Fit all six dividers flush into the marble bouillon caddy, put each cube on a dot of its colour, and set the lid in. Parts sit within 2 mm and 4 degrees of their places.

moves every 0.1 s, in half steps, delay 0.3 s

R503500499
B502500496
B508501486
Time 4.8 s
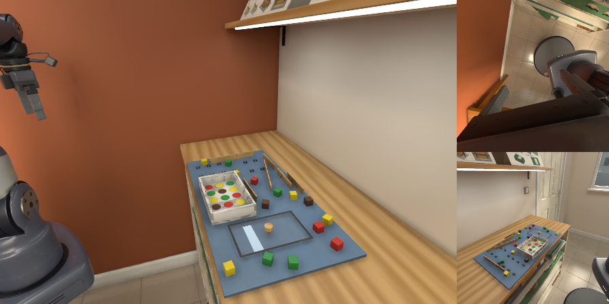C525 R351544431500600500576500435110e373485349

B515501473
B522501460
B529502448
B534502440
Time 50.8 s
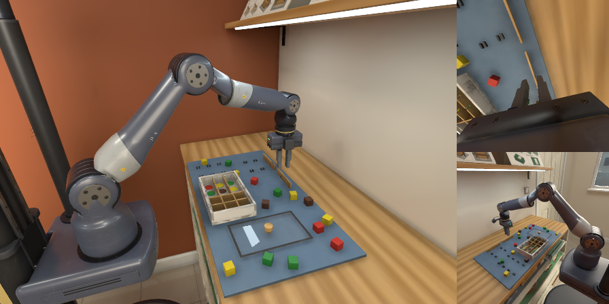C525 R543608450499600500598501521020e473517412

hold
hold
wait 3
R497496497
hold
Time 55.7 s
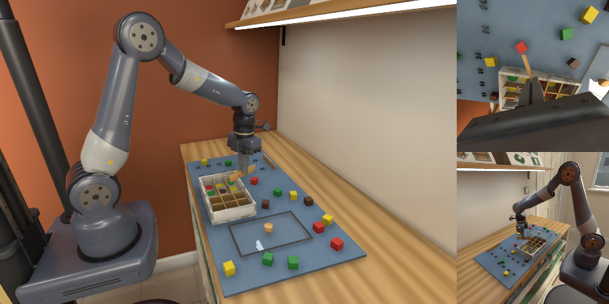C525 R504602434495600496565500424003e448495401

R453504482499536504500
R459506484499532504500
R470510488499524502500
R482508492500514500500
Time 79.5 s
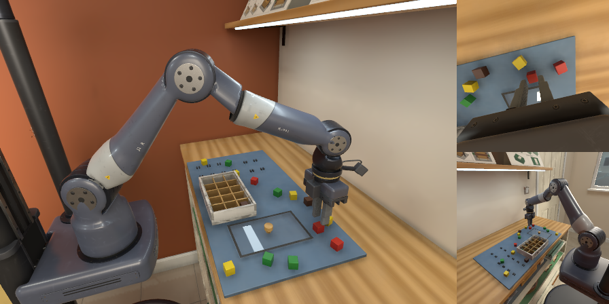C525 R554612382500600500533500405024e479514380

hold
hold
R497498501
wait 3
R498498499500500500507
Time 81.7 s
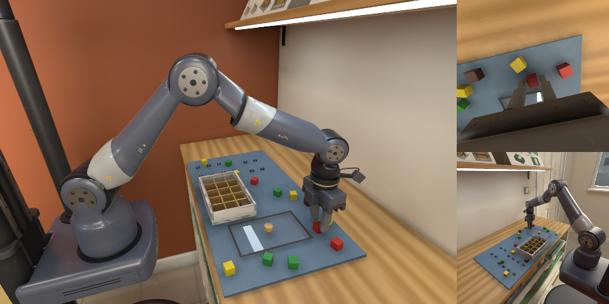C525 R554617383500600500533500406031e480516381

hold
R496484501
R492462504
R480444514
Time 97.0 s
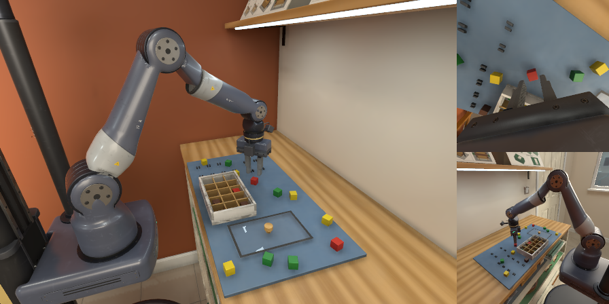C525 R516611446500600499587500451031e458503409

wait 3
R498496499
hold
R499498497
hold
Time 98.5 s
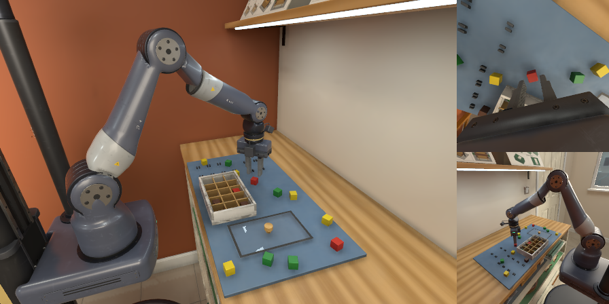C525 R516612446500600501587500451031e458503409

R499504497
hold
hold
hold
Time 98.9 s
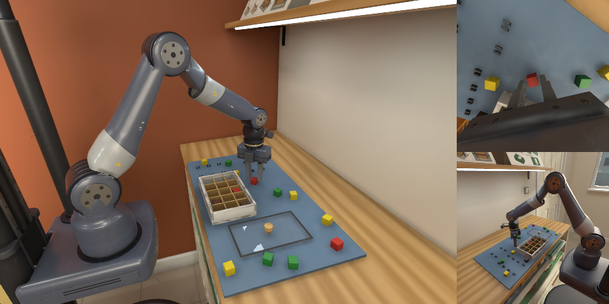C525 R516617447500600500587500450031e460505410

R498500499500500500488
hold
R499498497
hold
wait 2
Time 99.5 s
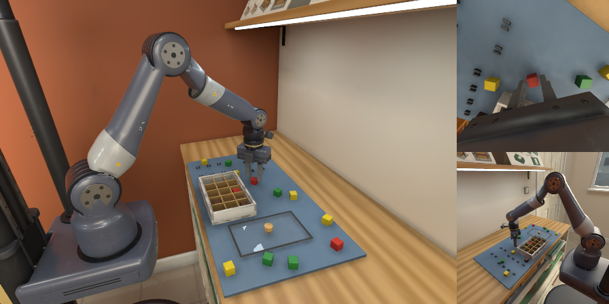C525 R516617447500600500587500450031e460505410

hold
hold
R498486499
R494464498500498500500
R480446495500490500500
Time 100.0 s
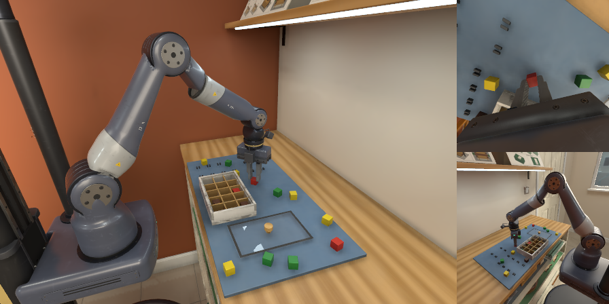C525 R516617446500600500587500450021e460505410

R460440492500478500500
R444448489500470500500
R437466486500466500500
R438484489500466500500
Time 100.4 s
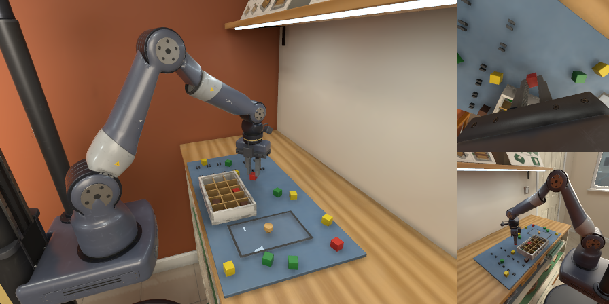C525 R514610446500600500588500453021e456502408

R438492489500466500500
R438496489499466502500
R439498487499466502500
R439500487500466500500
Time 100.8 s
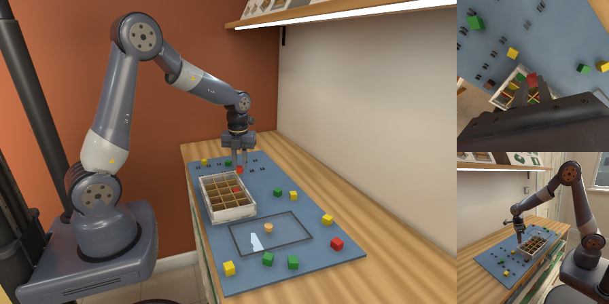C525 R501603444501600500597500476021e445495403

R436500488500468500500
R438502489500468500500
R446504490500470500500
R459506490499476502500
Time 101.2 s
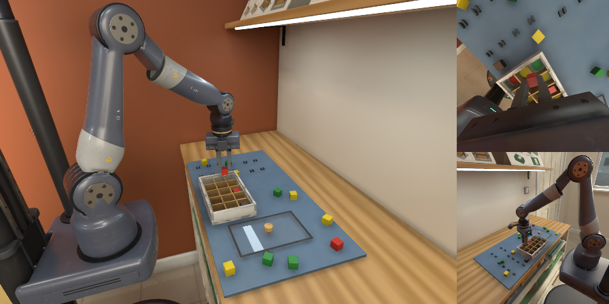C525 R488602442500600500600500501021e437491400

R471508492499484502500
R484508497500492500500
hold
hold
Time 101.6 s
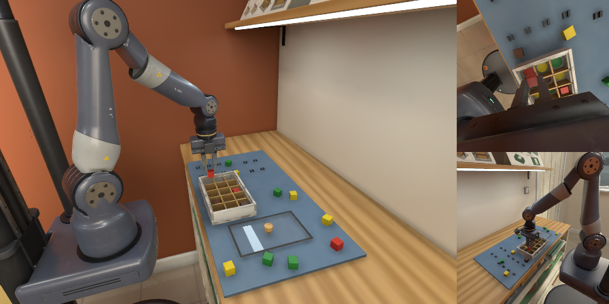C525 R476603440500600500597500523021e430488397

hold
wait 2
R501500498
hold
hold
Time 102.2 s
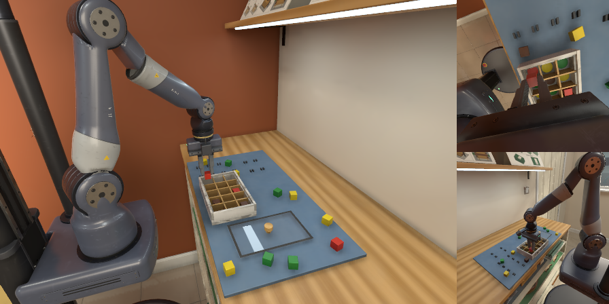C525 R474605439500600500596500527021e430488397

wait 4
R500516500
R500532500
R501534498
R499524497502500501500
R499516497
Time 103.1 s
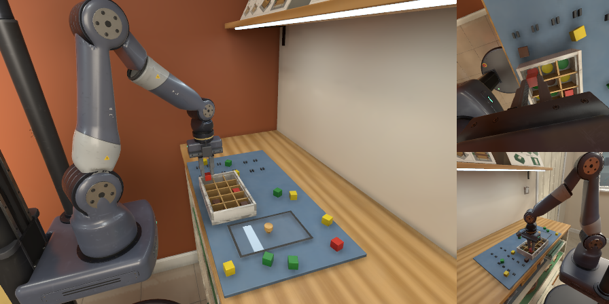C525 R475607439500600500596500527021e430488397

R501508498
hold
R500500500
hold
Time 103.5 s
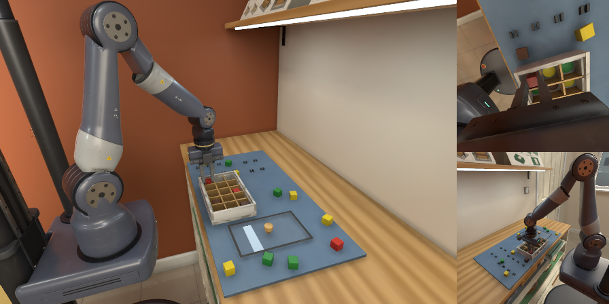C525 R475612439500600500596500527021e434490400

hold
R499500497500500500503
hold
R500496500
R501478504
R500462517500498500500
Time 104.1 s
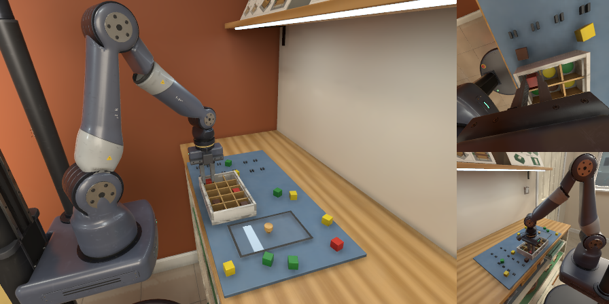C525 R475612439500600500596500527024e434490401

R495472551500494500500
R487490586500488500500
R481500602500486500500
R479500603500488500500
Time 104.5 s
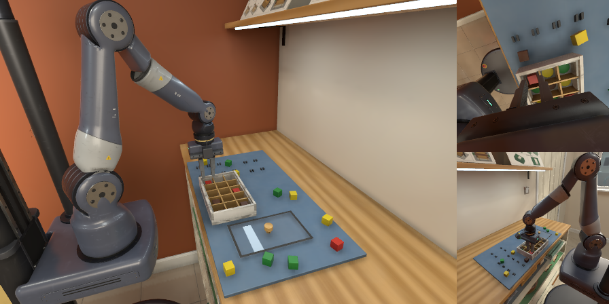C525 R475607443500600500596500528024e432489400

R479498603502488501500
R481498602502486501500
R483500596502488501500
R484502588502490501500
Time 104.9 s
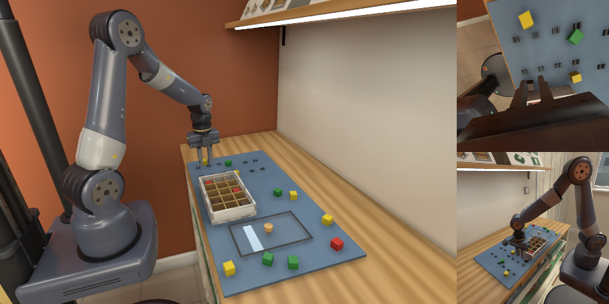C525 R470607465500600499593500537024e434493410

R488506566503492499500
R493512544501494498500
R497518522
R500520506502498501500
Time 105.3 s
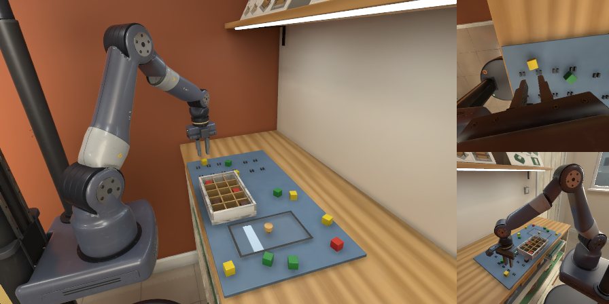C525 R467607485500600500589500545024e435499423

R499512496
R499502496
hold
hold
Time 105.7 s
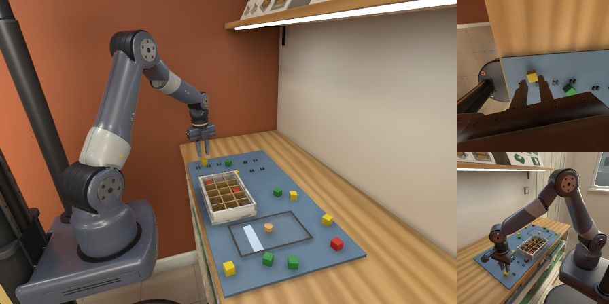C525 R466611490500600500588500547024e436503428

R501498498500500500507
hold
hold
hold
hold
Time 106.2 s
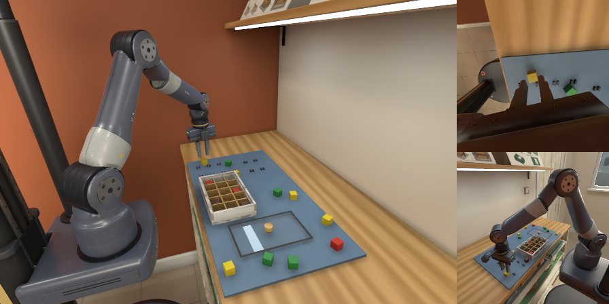C525 R466611490500600500588500547029e436503428

hold
R499516497500502500500
R499530497500504500500
R499526497
R499514497
R499506497
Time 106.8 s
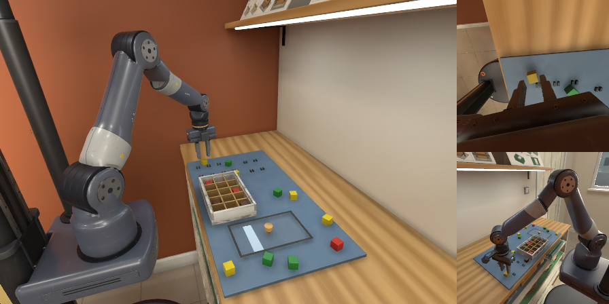C525 R466614490500600500589500546031e436503429

hold
hold
hold
R501498498500500500489
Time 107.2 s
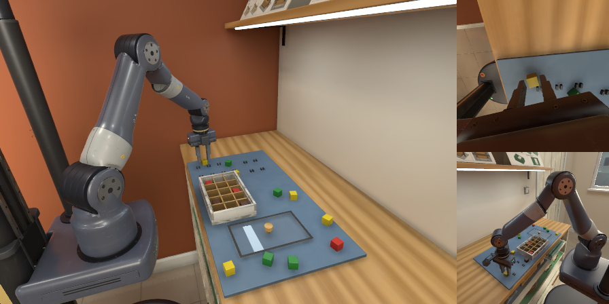C525 R466617490500600500589500546031e437505430

hold
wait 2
R499484496
R501460492500502500500
R509442474500504500500
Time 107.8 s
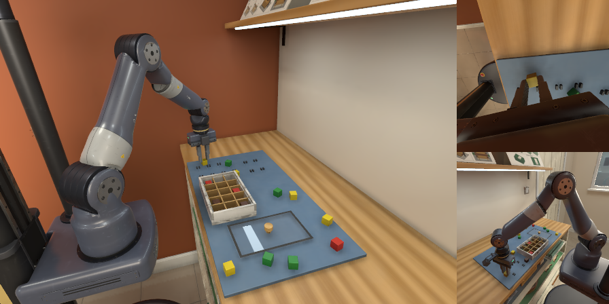C525 R466617490500600500589500546022e437505431

R518438447500506500500
R527448423500508500500
R534468408500512500500
R536488404500512500500
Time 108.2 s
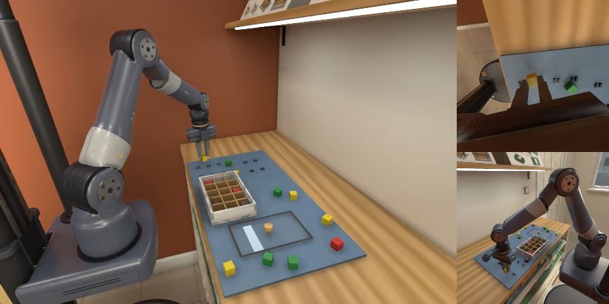C525 R467610487500600500590500544021e436501426

R537498401500512500500
R534500404500512500500
R532500409498510499500
R527502423498508499500
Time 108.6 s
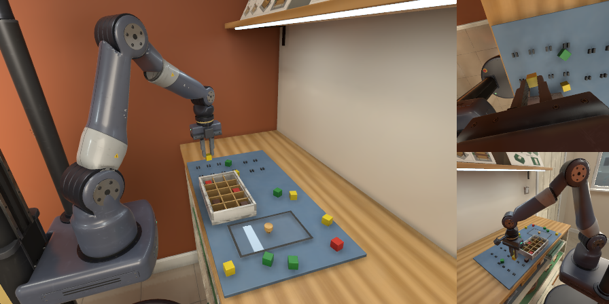C525 R474602469500600500593500537021e435494412

R524506436500508500500
R517508451500506500500
R511508470498504499500
R506508483
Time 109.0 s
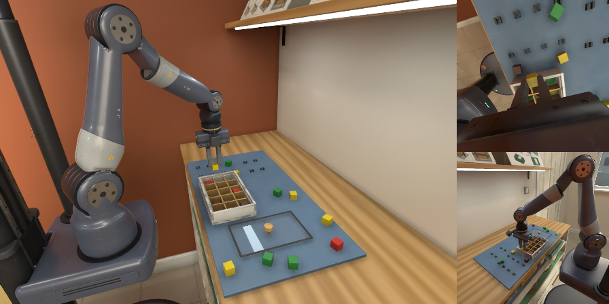C525 R481603450500600500595500530021e435491403

R503504492
hold
hold
hold
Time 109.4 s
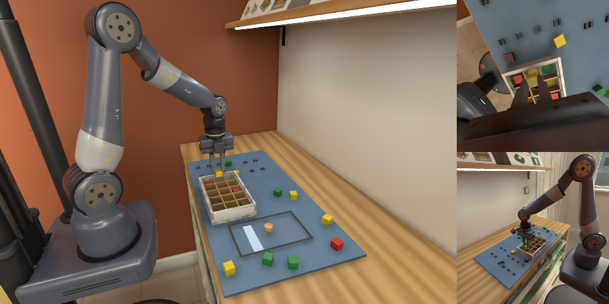C525 R484605442500600500596500527021e436490400

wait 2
R499522497
R499542497
R499538497
R499520497
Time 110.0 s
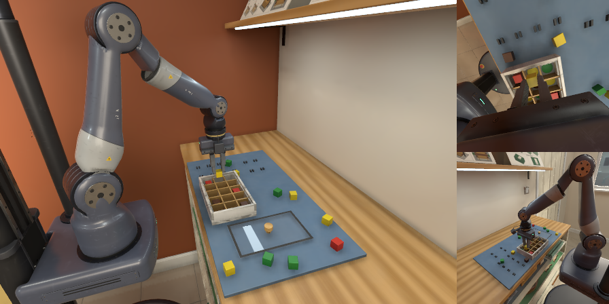C525 R484605442500600500596500527021e436490400

R499508497
hold
hold
hold
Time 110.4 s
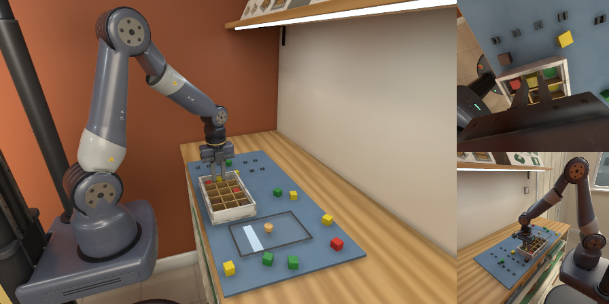C525 R484612442500600500596500527021e440492404

hold
R501500498502500501510
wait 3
R498490499
R498470499
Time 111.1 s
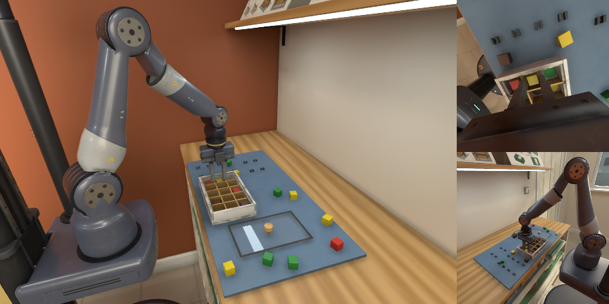C525 R484613442500600501596500527031e440493404

R487464508501502498500
R461478527501508498500
R446492540500510500500
R446498540499510502500
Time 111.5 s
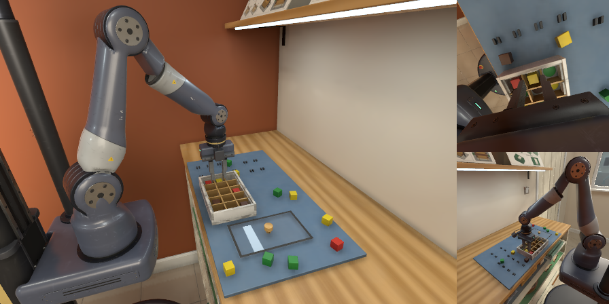C525 R484610442500600501596500527031e438492402

R455504531500508500500
R469514521
R483520511502502501500
R495518502
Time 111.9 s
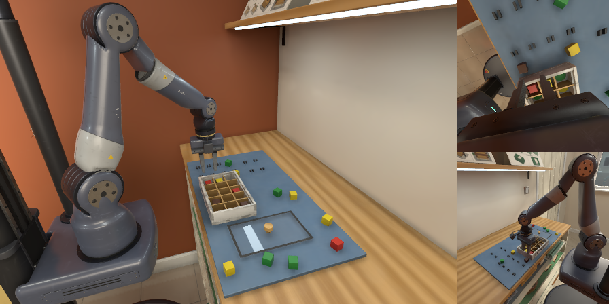C525 R474607450500600500598500520031e433490403

R499514497
hold
hold
hold
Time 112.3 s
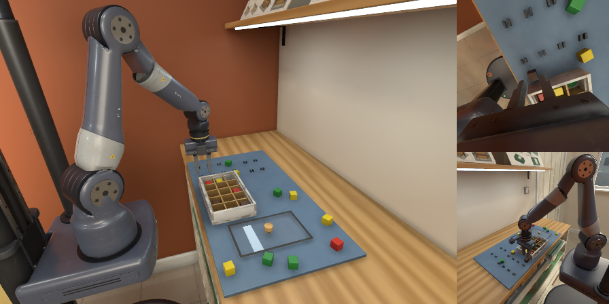C525 R470611453500600501598500518031e433491406

hold
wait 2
R500516500
R500530500498502499500
R499528497
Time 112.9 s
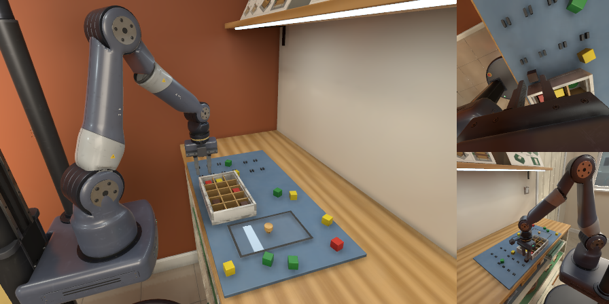C525 R470611453500600501598500518031e433491406

R499514497
R501506498
hold
hold
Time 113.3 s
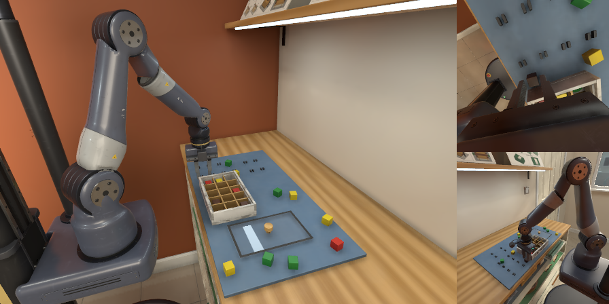C525 R470617453500600500599500517031e435493410

hold
R499498497502500501489
hold
R499498497500500500500
hold
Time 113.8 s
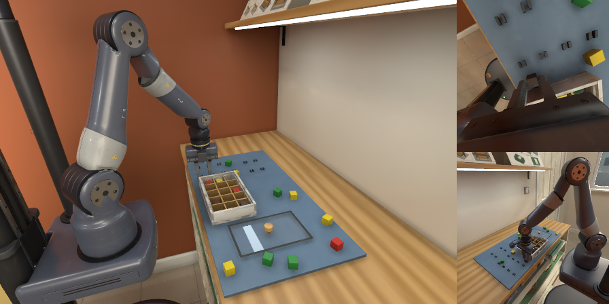C525 R470617453500600500599500517031e436493410

R500488500
R500466500500500500497
R502446494500500500496
R509432486500498500509
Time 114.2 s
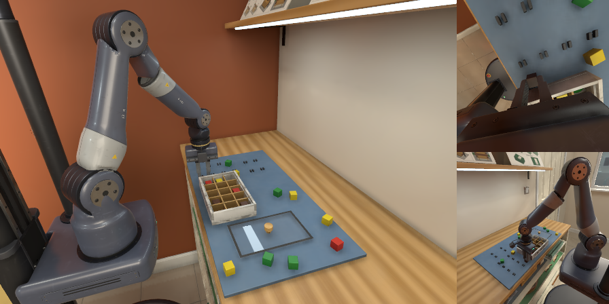C525 R470617453500600500599500517021e436493410

R523442470500496500500
R544468448500494500500
R552492437500492500500
R549500439500492500500
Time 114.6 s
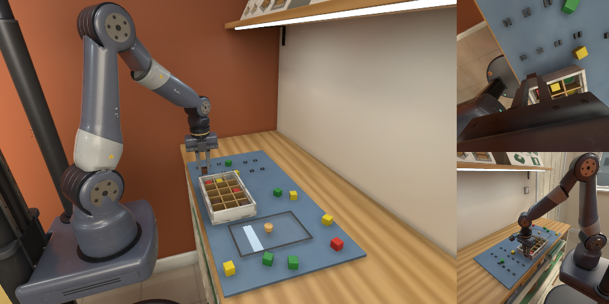C525 R471605451500600500598500518021e431490403

R541504449498494499500
R534506457498494499500
R526508469
R515510480500498500500
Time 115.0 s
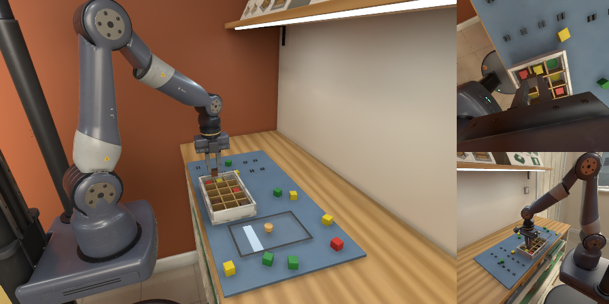C525 R482603439500600501597500524021e432489397

R508508488
hold
hold
hold
